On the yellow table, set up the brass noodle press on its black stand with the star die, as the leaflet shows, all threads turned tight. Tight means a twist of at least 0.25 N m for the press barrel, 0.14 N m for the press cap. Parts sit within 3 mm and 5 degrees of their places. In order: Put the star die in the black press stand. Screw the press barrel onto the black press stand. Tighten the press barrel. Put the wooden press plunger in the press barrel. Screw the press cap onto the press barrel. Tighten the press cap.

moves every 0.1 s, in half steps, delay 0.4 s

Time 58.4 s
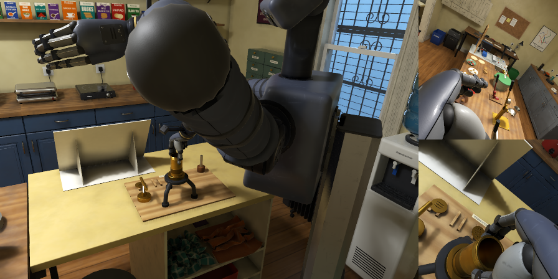C523 R473642529499600499460500592042t516519624i524575625m507575625r490543556l478542551e544575560 L434520405424537553559509580096t515512623i521394624m504394625r487393622l472396602e495512322

R500500502500516498500t500499500i500501500m500501500
R500500500500488500500t500498500i500502500m501502500e497474506
R500500500500460500500t501498500i500503500m500503500
R500500500498430498500t501497500i500504500m500504500
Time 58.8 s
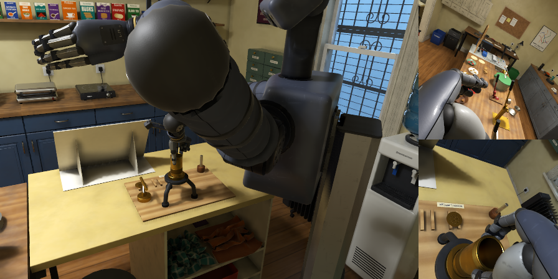C523 R472642529499600500519500598042t516519624i524575626m506576625r490543556l478542551e530579552 L433520405424537553559509580096t515512623i521394624m504394625r487393622l472396602e495512322

R502500500498406498500t500494500i500504500m500505500r500498504l500499503
R502498502500394500500t499496500m500502500r500499503
R504500500500390500500r500498507l501498506
R502500500500390500500t499501500r500500504l500499503e589468536
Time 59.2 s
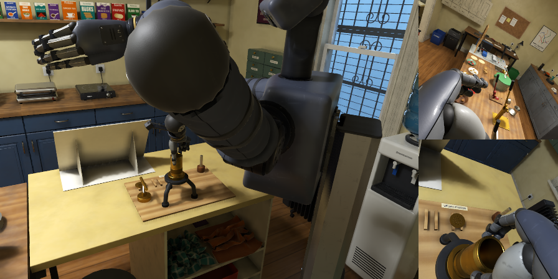C523 R472642529499600500501500600048t516516624i524578626m506579625r490543556l478542551e529574553 L433520405424537553559509580096t515512623i521394624m504394625r487393622l472396602e495512322

R502500500500392500500r500500504l500500503
R500498500498396502500r500500502l500500502
R500500500498402500500r500500502e551462513
R500498500498418502500
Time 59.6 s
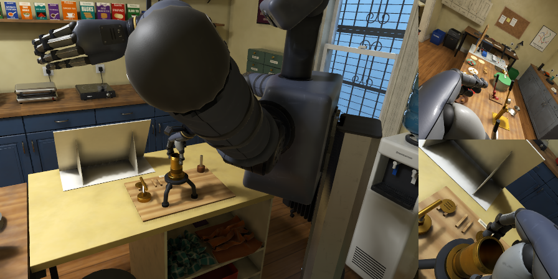C523 R472642529501600500430500572056t515511624i524581626m506581625r490541562l478540556e544569561 L433520405424537553559509580096t515512623i521394624m504394625r487393622l472396602e495512322

R498498502498440502500r500499501l501500501
R500500502498454500500r500499501
R500500500500458500500
R500498502500460500500l500499501
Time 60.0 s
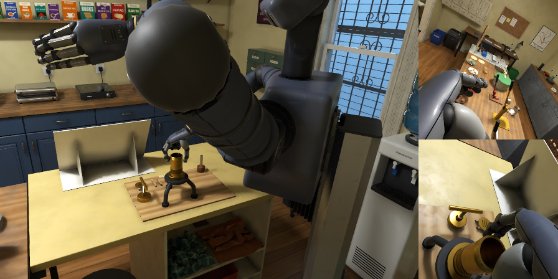C523 R473642529501600501400501505054t515512624i524581626m506581625r490541565l478540558e559562566 L434520405424537553559509580096t515512623i521394624m504394625r487393622l472396602e495512322

R498498502500460500500
R498500502500458502500e496512500
R500500500500456500500e512544505
R502500500500454500500
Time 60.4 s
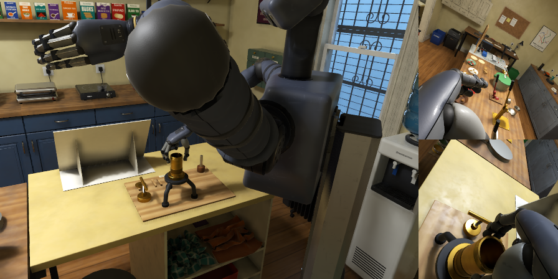C523 R473642529501600500405501469054t515512624i524581626m506581625r490540566l479540559e558555566 L433520405424537553559509580096t515512623i521394624m504394625r487393622l472396602e495512322

R502500500500454500500e500550498
R500500500500446500500e494558495 Le500502500
R500502500500422500500
R500500498500400500500
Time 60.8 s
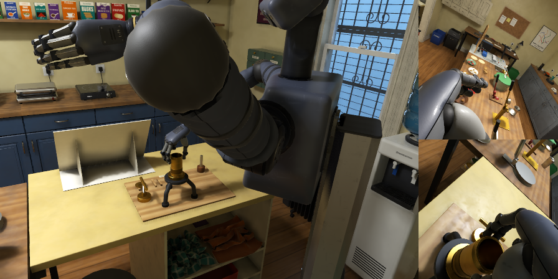C523 R472642529500600501419501441054t515512624i524581626m506581625r490540566l479539560e557557566 L433520405424537553559509580096t515512623i521394624m504394625r487393622l472396602e495512322

R498498500498392500500
R498500500500390500500
R498500500502390500500e402508457
R500500500502398498500t500506500i500494500m500494500
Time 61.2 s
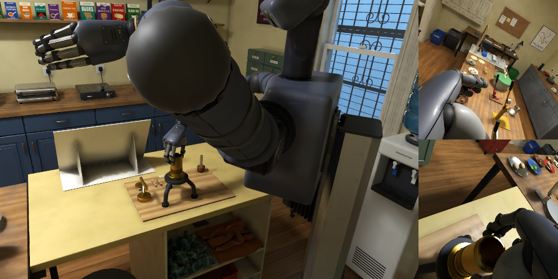C523 R473642529500600501457501410054t515512624i524581626m506581625r490540566l479539560e555568565 L434520405424537553559509580096t515512623i521394624m504394625r487393622l472396602e495512322

R500498500502420498500t500504500i500495500m500495500
R500498500502444498500t501509499r500500499l500500499e453492473
R500500502502470500500t501519497i499493499m500493499r500500497l501500497
R500500502502494500500t502529493i499488498m500489497
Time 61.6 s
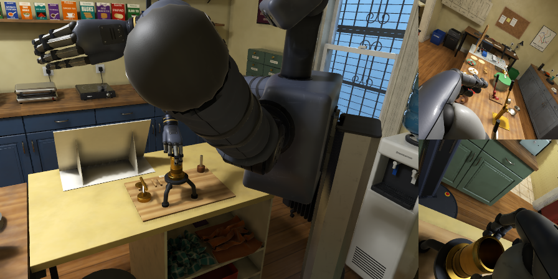C523 R472642529499600499536500407054t515512624i524581626m506581625r490540566l479539560e537572558 L433520405424537553559509580096t515512623i521394624m504394625r487393622l472396602e495512322

R502500500502522498500i499487497r500500497l501501497
R502500500502548498500t502529492i499484497m499486496r500500497l501500497
R502500500502574500500l500500498
R502500500502592502500i498485497r500500497l500500498e576494542
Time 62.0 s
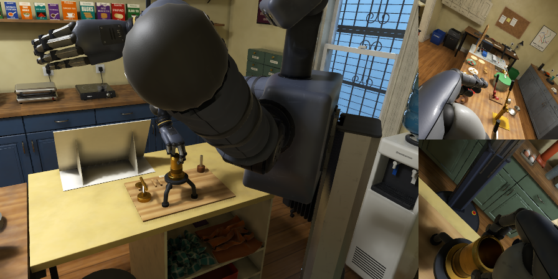C523 R472642529500600499565499424043t516518624i523576625m506576625r490540564l479539558e527571552 L433520405424537553559509580096t515512623i521394624m504394625r487393622l472396602e495511322

R502502500500600502500l500500498
R502502500500600500500r500501497l500501498
R500502500500600500500e581482529
R500502500500598502500
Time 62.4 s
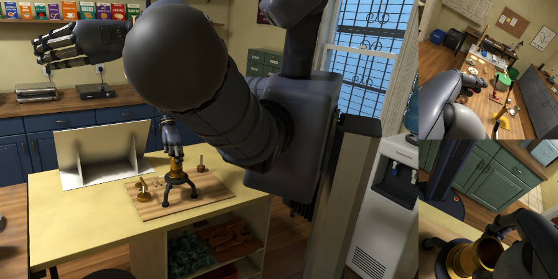C523 R472642529500600500529500404042t515519624i524575625m506575625r490540560l479539555e534572556 L433520405424537553559509580096t515512623i521394624m504394625r487393622l472396602e495512322

R500502500500584502500t504529492r499501499l500501499
R500502500500572500500e535468510
R500502500500566500500
R500502500500560500500r500501499l500501499
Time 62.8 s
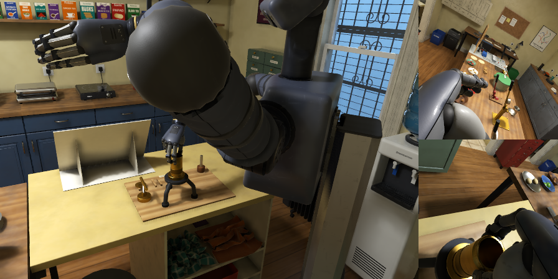C523 R472642529501600500456501410042t515519624i523575625m506575625r490541557l479540553e551570564 L434520405424537553559509580096t515512623i521394624m504394625r487393622l472396602e495512322

R500502498500554500500e504470502
R500504498500550500500
R500504498500552500500
R500504498500560498500
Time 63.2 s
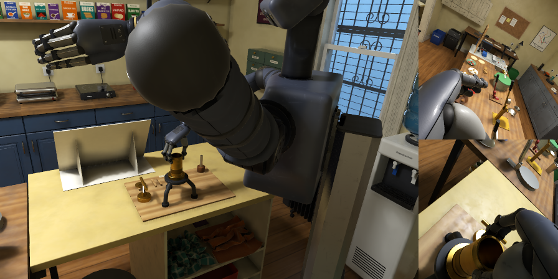C523 R472642529500600500416500445042t515519624i523575625m506575625r490542557l478541552e560563566 L433520405424537553559509580096t515512623i521394624m504394625r487393622l472396602e495512322

R500504500500566498500
R500504500500574500500
R500504500502586500500e465536490
R498504500502598500500
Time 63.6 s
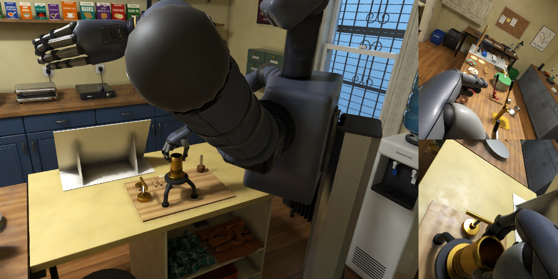C523 R473642529500600500402500481042t514519624i523575625m505575625r490542556l478542551e561561567 L434520405424537553559509580096t515512623i521394624m504394625r487393622l472396602e495512322

R498504500500602498500e424532478
R498504500500602498500
R498504500502602498500
R498504500502594498500e425534464
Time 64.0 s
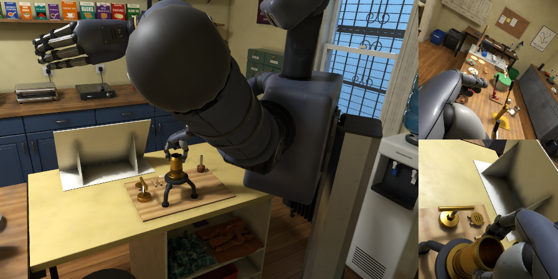C523 R473643529500600500408500539042t515519624i523575625m506575625r490542556l478542551e559568566 L434520405424537553559509580096t515512623i521394624m504394625r487393622l472396602e495512322

R500504500500574498500
R502504502500552496500t510529492m500486496r500501500
R504504502500528496500
Rt516529493
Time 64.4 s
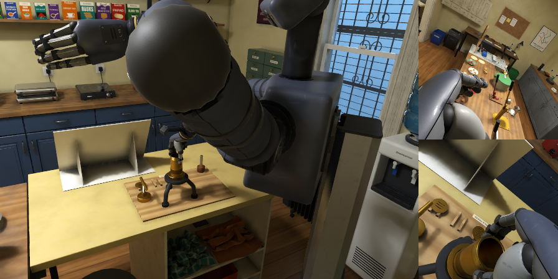C523 R472643529499600500458500591042t512519624i524575625m506575625r490542556l478542551e544575560 L434520405424537553559509580096t515512623i521394624m504394625r487393622l472396602e495512322

hold
Rt517530492
R504504502500508498500
R504504502500516498500t518530492m498484496
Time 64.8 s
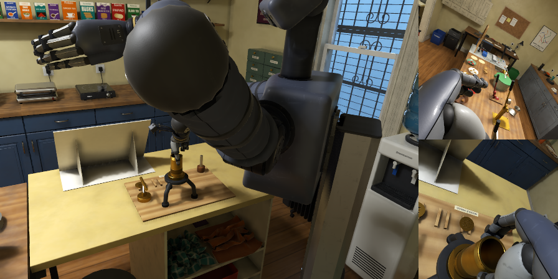C523 R472643529499600500487500599041t507519623i525574625m507576625r490543556l478542551e536579555 L433520405424537553559509580096t515512623i521394624m504394625r487393622l472396602e495512322

R504504500498520498500
hold
R506504501500508496500
hold
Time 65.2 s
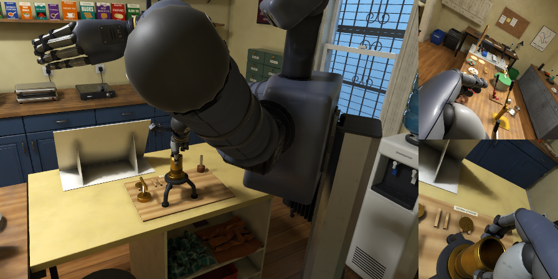C523 R472643529499600500489499599041t514519624i525573625m507576625r490543556l478542551e535579555 L433520405424537553559509580096t515512623i521394624m504394625r487393622l472396602e495512322

hold
R506502501498504498500t507518497i498493499m499490498
R506500501t501503500i500499500m500498500
Rt500499500i500501500m501501500
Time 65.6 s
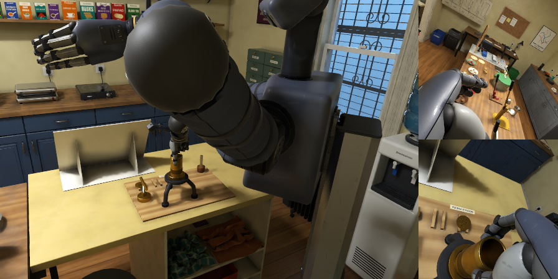C523 R472643529499600501495499600041t515519624i525573625m507576625r490543556l478542551e534580554 L433520405424537553559509580096t515512623i521394624m504394625r487393622l472396602e495512322

R504498500t500498500i500502500m501502500
R502496500t500497500i500503500m500504500
R500492500t500493500i499505500m500506500r500499501l500499501
R500474500t500495500i499506500m499503500r500500503l500500503e496480504
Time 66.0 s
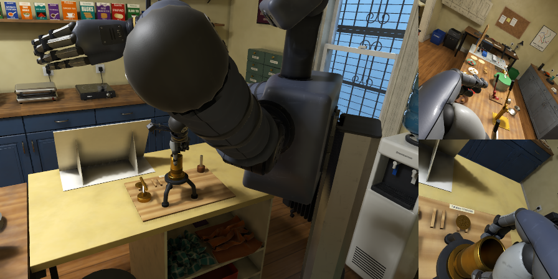C523 R472643529499600500496500600044t515517625i525574625m507577626r490543556l478542551e534580554 L433520405424537553559509580096t515512623i521394624m504394625r487393622l472396602e495512322

R502454502502502502500t500507500i499495500m499494500r500497510l501497509e497460510
R510440515505512507500t500513500i499488500m499488500e504454515
R519442532509522513500t500512500m500488500e516466516
R527466551510528517500t500507499i499497500m500496499r500500501l500500501e536482522
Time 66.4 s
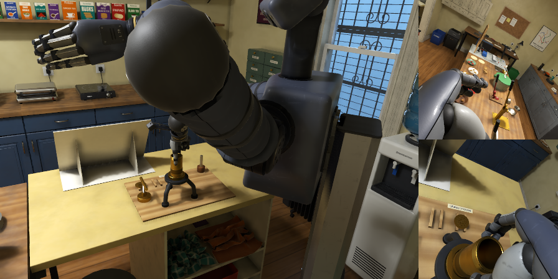C523 R472641529500600500497500600054t515512625i525579625m507582625r490542557l478541552e534580554 L433520405424537553559509580096t515512623i521394624m504394625r487393622l472396602e495512322

R535494566512530519500t500502500i500498500m500497500
R540516575510530519500t500506498i500496499m500496499
R538526576508532521500t501514496i500491498m500492498r500500497l501501498
R538534576508534519500t500499500i500501500m500499500r500500501l501500500
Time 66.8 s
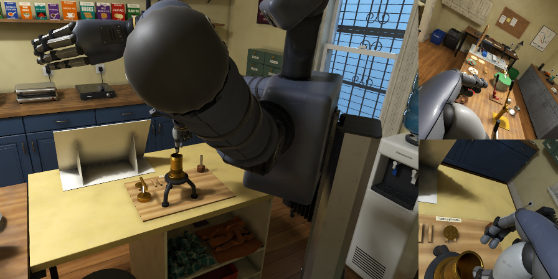C523 R474630534493600505508496600032t515523625i523569625m506570626r490540566l479539560e535572557 L433520405424537553559509580096t515512623i521394624m504394625r487393622l472396602e495512322

R538538576506534517500m500502501r500500501e547510511
R538544578504534515500i500504501l500500501e543510509
R538548580502536514500t500497501e540512506
R540554581499538512500m500501500e534514504
